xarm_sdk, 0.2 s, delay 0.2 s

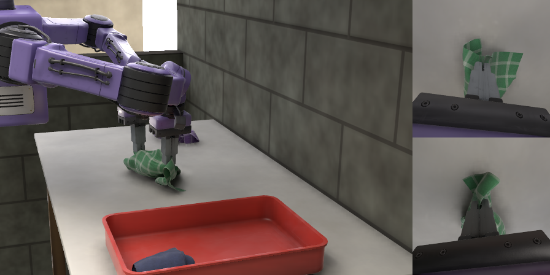R 422 -111 83, -2 11 -99, -99 -16 0, 5. L 380 40 74, 2 -4 -100, 98 21 1, 2. Base. Camera 26 -1511 550, 32 91 -27, 94 -33 1
right.set_servo_cartesian([422.5, -110.5, 83.0, -180.0, 6.6, -81.0])
right.set_gripper_position(45)
left.set_servo_cartesian([379.9, 40.1, 74.4, 179.6, 2.7, 102.4])
left.set_gripper_position(18)
base.move(0.0, 0.0, 0.0)

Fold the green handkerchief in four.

right.set_servo_cartesian([360.7, -94.6, 154.1, -185.5, 4.0, -84.4])
right.set_gripper_position(18)
left.set_servo_cartesian([344.5, 67.7, 154.9, 185.5, 3.0, 96.4])
left.set_gripper_position(6)
